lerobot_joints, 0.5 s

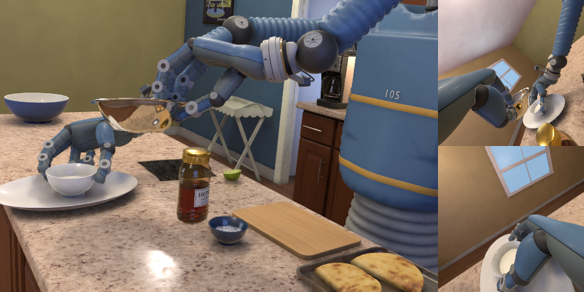R joints 92 17 39 52 -1 14 24, 1066 -200 978, 52 64 -56, 78 -63 0, 112, tips 26 -1 198, 42 141 199, 11 134 199, -19 69 90. L joints 126 6 12 83 -71 39 22, 907 40 1179, 53 -34 -78, -39 72 -58, 0, tips 28 -58 197, 38 -82 200, 8 -82 199, -22 -94 193. Torso joints 360. Camera 1380 940 1352, -53 -81 -24, -84 53 7
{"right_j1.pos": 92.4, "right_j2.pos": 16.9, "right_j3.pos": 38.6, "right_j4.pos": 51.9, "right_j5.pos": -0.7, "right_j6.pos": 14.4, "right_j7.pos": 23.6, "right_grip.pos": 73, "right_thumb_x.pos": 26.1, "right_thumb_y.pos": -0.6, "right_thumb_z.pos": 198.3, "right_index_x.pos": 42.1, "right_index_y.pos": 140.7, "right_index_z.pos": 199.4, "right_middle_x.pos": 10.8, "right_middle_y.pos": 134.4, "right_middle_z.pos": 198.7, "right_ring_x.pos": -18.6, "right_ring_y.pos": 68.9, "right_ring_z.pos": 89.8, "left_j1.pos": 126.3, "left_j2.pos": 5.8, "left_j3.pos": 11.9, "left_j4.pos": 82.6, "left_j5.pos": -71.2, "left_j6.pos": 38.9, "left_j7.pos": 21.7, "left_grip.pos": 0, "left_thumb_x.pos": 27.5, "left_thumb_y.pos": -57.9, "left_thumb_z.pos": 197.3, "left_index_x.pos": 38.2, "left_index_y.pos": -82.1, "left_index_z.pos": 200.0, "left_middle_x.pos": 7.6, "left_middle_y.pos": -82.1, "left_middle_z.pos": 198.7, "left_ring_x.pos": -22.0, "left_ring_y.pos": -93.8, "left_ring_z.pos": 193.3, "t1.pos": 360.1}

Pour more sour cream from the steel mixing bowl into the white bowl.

{"right_j1.pos": 92.5, "right_j2.pos": 17.0, "right_j3.pos": 38.6, "right_j4.pos": 52.1, "right_j5.pos": -0.7, "right_j6.pos": 14.3, "right_j7.pos": 23.6, "right_grip.pos": 64, "right_thumb_x.pos": 27.2, "right_thumb_y.pos": 8.4, "right_thumb_z.pos": 199.4, "right_index_x.pos": 41.6, "right_index_y.pos": 133.3, "right_index_z.pos": 199.5, "right_middle_x.pos": 10.8, "right_middle_y.pos": 131.6, "right_middle_z.pos": 198.1, "right_ring_x.pos": -18.6, "right_ring_y.pos": 68.5, "right_ring_z.pos": 89.8, "left_j1.pos": 117.3, "left_j2.pos": -7.0, "left_j3.pos": 10.7, "left_j4.pos": 66.7, "left_j5.pos": -54.2, "left_j6.pos": 29.1, "left_j7.pos": 6.5, "left_grip.pos": 0, "left_thumb_x.pos": 29.8, "left_thumb_y.pos": -85.7, "left_thumb_z.pos": 186.6, "left_index_x.pos": 36.0, "left_index_y.pos": -62.7, "left_index_z.pos": 191.9, "left_middle_x.pos": 7.9, "left_middle_y.pos": -75.8, "left_middle_z.pos": 195.5, "left_ring_x.pos": -21.5, "left_ring_y.pos": -91.8, "left_ring_z.pos": 192.3, "t1.pos": 360.1}
